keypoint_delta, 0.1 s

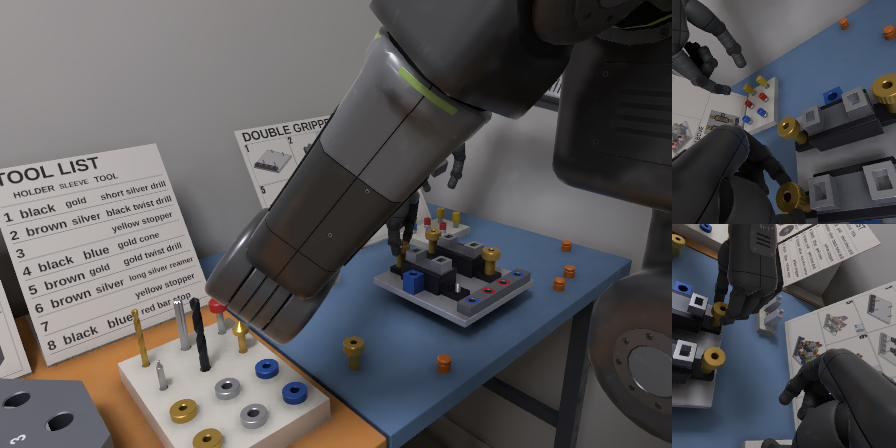R 189 274 915, 0 100 0, -97 0 -23, 21, tips 15 22 124, 15 73 125, 6 44 74, -10 40 66, -22 39 60. L 96 331 764, -1 100 1, -51 1 -86, 12, tips 15 -27 124, 15 -64 125, 7 -45 69, -10 -42 62, -21 -40 56. Base. Camera 425, -2 36 93, 100 4 0

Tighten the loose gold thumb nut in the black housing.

R500500500496500499504500501t500500500i500500500m500500500r500500500l500500500 L500500500506500511494500490t497481495i503519494m500500500r500500500l500500500 B500500500
